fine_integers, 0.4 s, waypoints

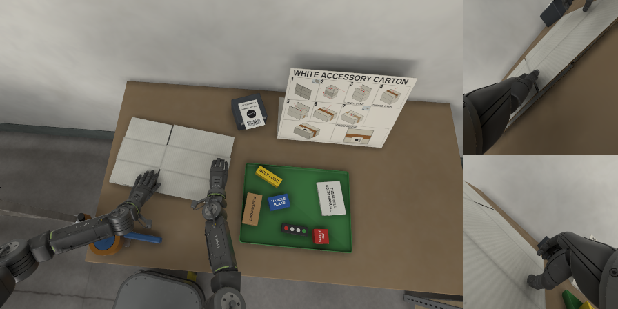R 704 -184 35, 56 9 -82, 81 14 57, 40, tips 13 13 104, 18 65 106, 3 66 105, -10 66 102, -23 68 92. L 556 49 -8, 12 5 -99, -99 3 -12, 25, tips 47 -88 62, 22 -121 80, 3 -130 83, -15 -122 82, -34 -103 71. Base. Camera 431 -308 1066, 31 7 -95, 22 -98 0
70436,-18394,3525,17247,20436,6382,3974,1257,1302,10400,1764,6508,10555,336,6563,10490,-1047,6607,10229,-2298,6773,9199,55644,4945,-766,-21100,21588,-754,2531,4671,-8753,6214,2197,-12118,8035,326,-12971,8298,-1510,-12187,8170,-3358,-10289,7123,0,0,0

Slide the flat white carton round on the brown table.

70550,-20115,3217,17224,20434,6366,5005,1217,295,10399,1762,6527,10556,338,6516,10523,-1047,6573,10227,-2286,6823,9204,54013,2870,-927,-21141,21677,-636,2122,4671,-8769,6218,2287,-11881,8352,422,-12472,8997,-1493,-12156,8210,-3358,-10289,7120,3,18,-3
